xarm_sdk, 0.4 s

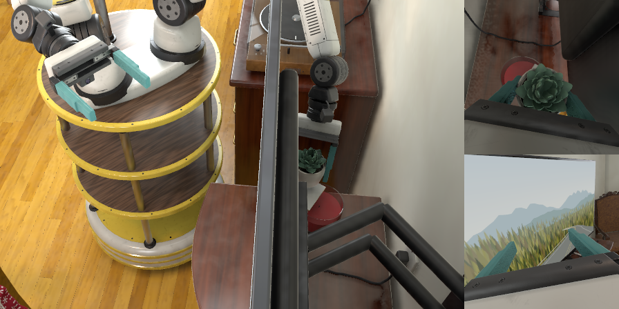R 542 -282 531, 99 11 -7, 11 -99 0, 110. L 690 110 145, 30 -43 -85, -82 -57 0, 82. Camera 1188 -538 1146, -51 41 -76, 63 78 0
right.set_servo_cartesian([542.5, -282.1, 531.1, -178.6, -85.9, 5.0])
right.set_gripper_position(850)
left.set_servo_cartesian([690.2, 110.1, 145.0, 179.8, -31.8, -54.9])
left.set_gripper_position(633)

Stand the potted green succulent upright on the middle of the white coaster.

right.set_servo_cartesian([542.5, -282.0, 531.1, -178.7, -85.9, 5.1])
left.set_servo_cartesian([706.0, 92.9, 139.4, 179.8, -32.2, -54.1])
left.set_gripper_position(603)
